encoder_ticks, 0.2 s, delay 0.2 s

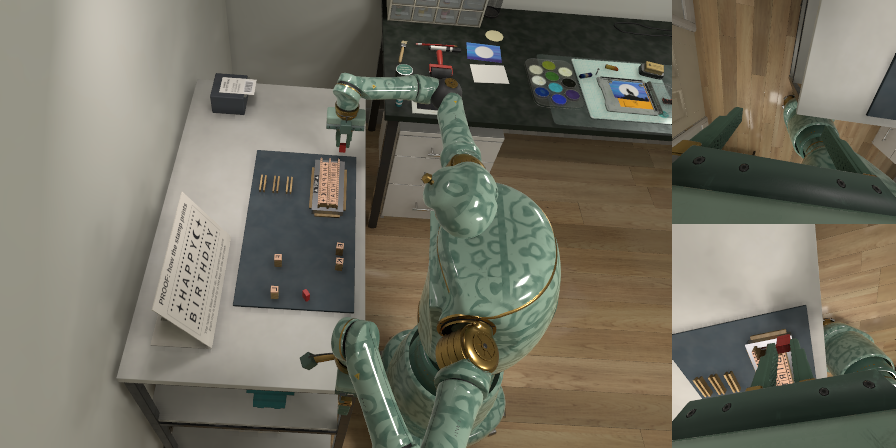R joints 119 88 -96 108 -127 119 -115, 428 -476 922, 0 1 -100, -100 -9 -1, 19. L joints 132 77 -88 136 164 -133 111, 348 307 1011, 0 -1 -100, 0 -100 1, 110. Torso joints 208. Base. Camera 398 752 2165, 1 -59 -80, -99 -11 7
3397,3045,951,3279,603,3406,740,19,3545,2922,1052,3591,3917,540,3314,110,208,0,0,2048

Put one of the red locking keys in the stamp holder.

3423,2936,890,3227,650,3344,833,0,3546,2922,1052,3591,3919,539,3316,110,208,0,0,2048
